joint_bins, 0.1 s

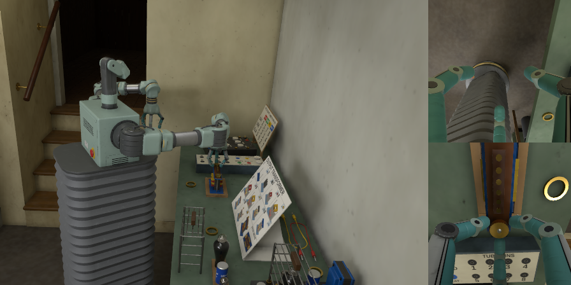R joints 88 9 -93 66 -124 104 85, 584 -22 964, 0 0 -100, -50 87 0, 34, tips 0 -25 146, 22 12 146, -22 13 147. L joints 92 74 -83 116 -127 121 0, 398 401 1049, 1 0 -100, 100 0 1, 81, tips 0 48 146, 42 -25 146, -42 -24 147. Torso joints 414. Base. Camera -449 -1477 1779, 53 77 -36, 84 -54 8

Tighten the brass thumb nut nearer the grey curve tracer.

130 128 125 127 132 126 105 62 128 128 128 128 129 128 128 128 128 128 128 128 128 128 128 128 144 128 128 128 128 128 128 128 128 128 128 128 128 128
